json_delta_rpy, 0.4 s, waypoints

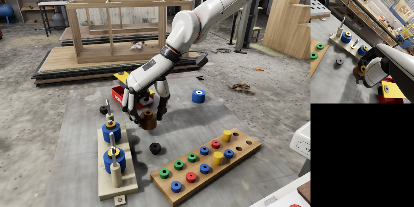R 541 -391 913, 0 -1 -100, 95 -30 0, 42, tips 21 28 177, 34 91 178, 9 92 178, -15 61 80, -31 59 72. Base. Camera 815 68 1284, -48 -71 -52, -83 56 -1

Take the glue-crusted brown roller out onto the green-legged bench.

{"arm": {"position": {"x": -13.5, "y": -4.9, "z": -27.3}, "rotation": {"roll": 0.0, "pitch": 0.3, "yaw": 0.0}, "grip": 0.20, "thumb": {"thumb_x": 1.2, "thumb_y": 20.1, "thumb_z": -4.0}, "index": {"index_x": -1.5, "index_y": -10.2, "index_z": -3.0}, "middle": {"middle_x": -0.5, "middle_y": -10.4, "middle_z": -4.1}, "ring": {"ring_x": -0.3, "ring_y": 0.5, "ring_z": -0.4}, "little": {"little_x": 0.6, "little_y": -0.1, "little_z": 0.0}}, "base": {"forward": 0.1, "left": -0.1, "turn_left": 0.0}}
